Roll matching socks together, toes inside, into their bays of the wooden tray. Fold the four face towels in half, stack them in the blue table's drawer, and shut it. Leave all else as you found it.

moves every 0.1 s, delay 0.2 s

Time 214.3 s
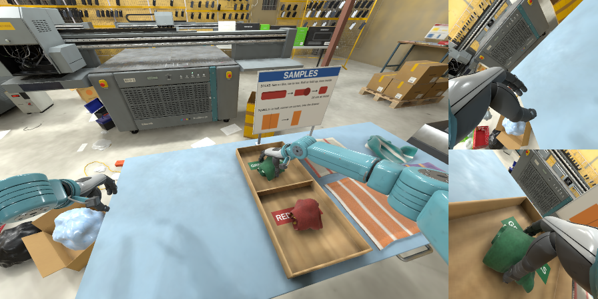C543 R553638367500600500448501586096t515491624i521602625m504603625e599568287 L407614309500600500523500403044t515483624i521424625m504423625e366553230 E500542

R500475500
R500473499
R500472500
R500472500
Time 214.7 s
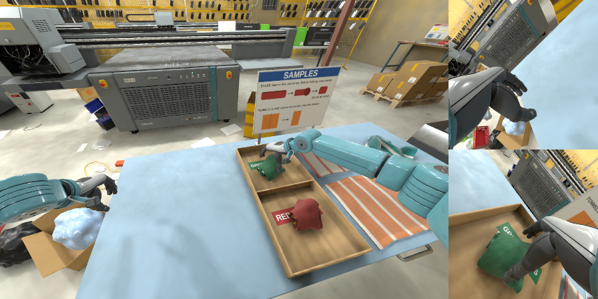C543 R553629367499600501447499585096t515491624i521602625m504603625e602565287 L407614309500600500523500403044t515483624i521424625m504423625e365553230 E500542

R502473499
R506475496e509485497
R510476493
R514479491
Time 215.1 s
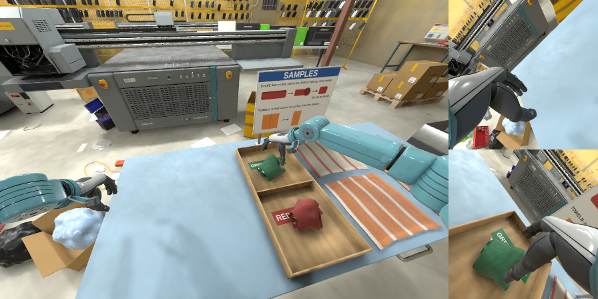C543 R554615366499600501447499585096t515491624i521603625m504603625e606558286 L407614309500600500523500403044t515483624i521424625m504423625e366553230 E500542

R516482490
R519484489
R520486488
R520488486
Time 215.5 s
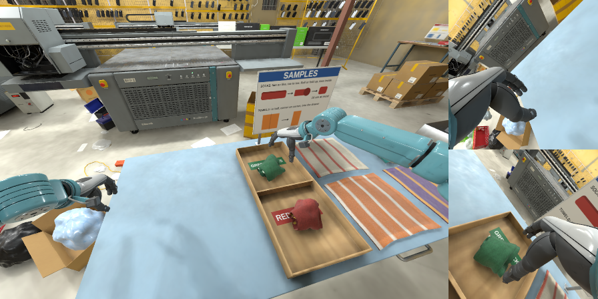C543 R560608362499600501447499585096t515491624i521603625m504603625e611555282 L407614309500600500523500403044t515483624i521424625m504423625e366553230 E500542

R521489486
R520491488
R519493489
R514495491
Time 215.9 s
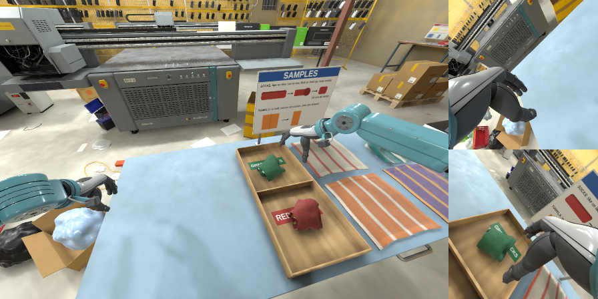C543 R570602356499600501447499585096t515491624i521603625m504603625e620552274 L407614309500600500523500403044t515483624i521424625m504423625e366553230 E500542

R509497494
R504499497
hold
hold
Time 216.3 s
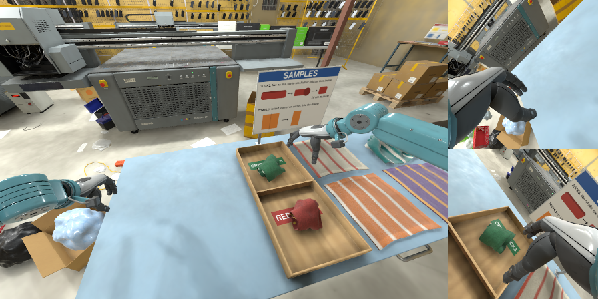C543 R574601353499600501447499585096t515491624i521603625m504603625e622551270 L407614309500600500523500403044t515483624i521424625m504423625e366553230 E500542

hold
B499497500
B497492501
B495486503
R502500500 B493481503
B491475504
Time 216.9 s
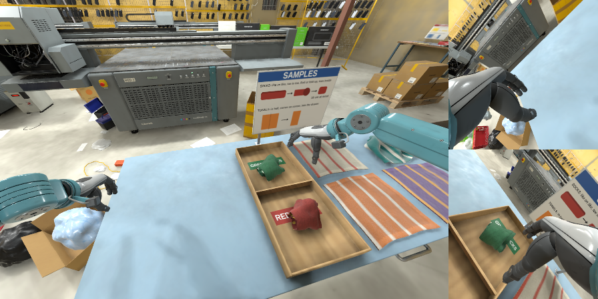C543 R574601353500600500447499585096t515491624i521603625m504603625e624551270 L407614309500600500523500403044t515483624i521424625m504423625e367553229 E500542

B489470505
B488465506
B486460506
B484456507
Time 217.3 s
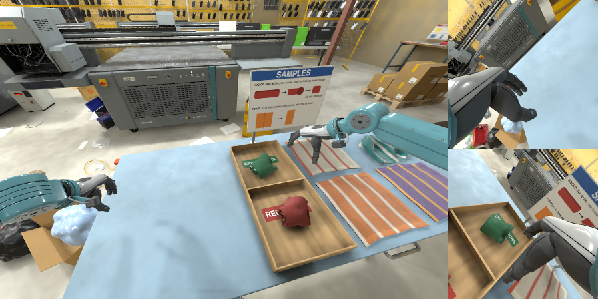C543 R574601353500600500447499585096t515491624i521603625m504603625e623551270 L407614309500600500523500403044t515483624i521424625m504423625e366553229 E500542

B483452508
B482449508
B480445509
B479442510
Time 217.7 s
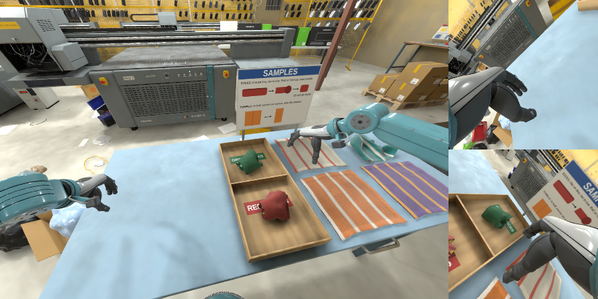C543 R574601354500600500447499585096t515491624i521603625m504603625e622551270 L407614309500600500523500403044t515483624i521424625m504423625e366553230 E500542

B478439510
B478437510
R500500500 B477435510
B477434510
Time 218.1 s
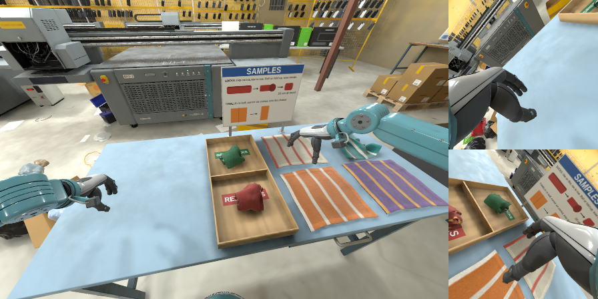C543 R574601354500600500447499585096t515491624i521603625m504603625e622551270 L407614309500600500523500403044t515483624i521424625m504423625e366553230 E500542

B477434511
B476433511
B476433511
B477434511
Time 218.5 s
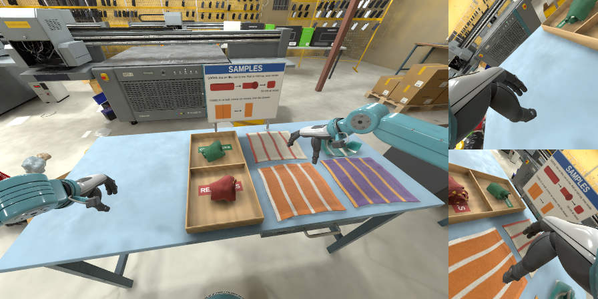C543 R574601353499600500447499585096t515491624i521603625m504603625e622551270 L407614309500600500523500403044t515483624i521424625m504423625e365553230 E500542

B477435510
B477436510
B478439510
B479441510
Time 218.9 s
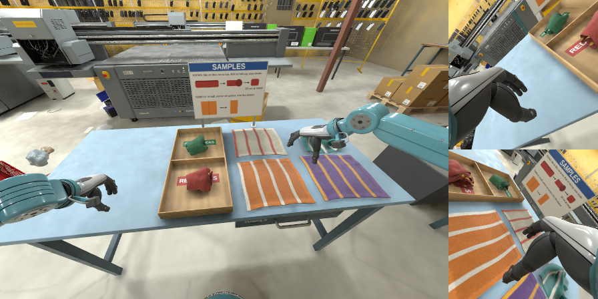C543 R574601353499600500447499585096t515491624i521603625m504603625e626551269 L407614309500600500523500403044t515483624i521424625m504423625e369553228 E500542

B481444509
B482447508
B482451508
B484455508
